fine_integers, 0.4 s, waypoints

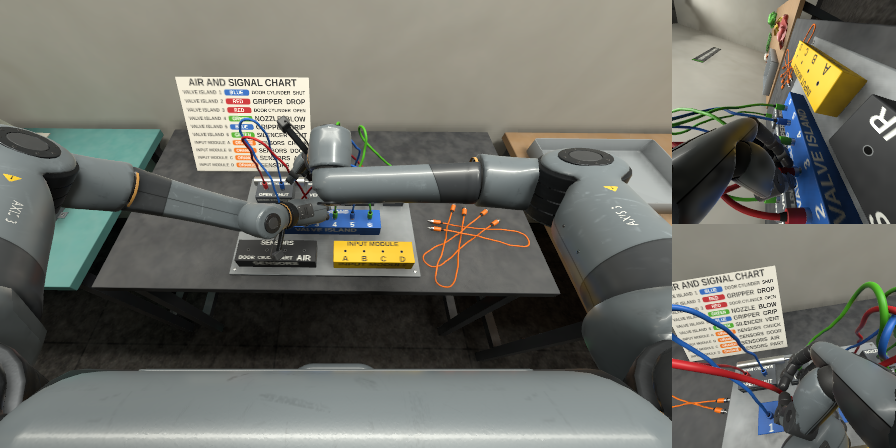R 574 107 223, -2 65 -76, 86 -37 -34, 0, tips 17 36 108, 24 52 110, 6 45 63, -14 43 56. L 557 57 85, 60 2 -80, -19 97 -12, 6, tips 16 -33 124, 24 -55 123, 6 -56 124, -16 -81 121. Base. Head 0 57. Camera 120 -1 713, 54 0 -84, 0 -100 0
57353,10696,22294,-21494,-12452,-4354,0,1737,3578,10771,2434,5192,10992,560,4517,6330,-1355,4265,5621,55740,5712,8455,-2971,24848,-750,605,1563,-3265,12419,2423,-5479,12276,560,-5560,12388,-1563,-8090,12085,0,0,0,-5,9994

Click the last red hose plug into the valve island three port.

57333,10740,22323,-21505,-12453,-4345,0,1863,4272,10415,2336,4512,10570,560,4519,6322,-1337,4211,5672,55859,5806,8439,-2991,24853,-736,0,1543,-3159,12428,2424,-5586,12280,560,-5667,12394,-1592,-8110,12088,-1,2,3,-5,9988
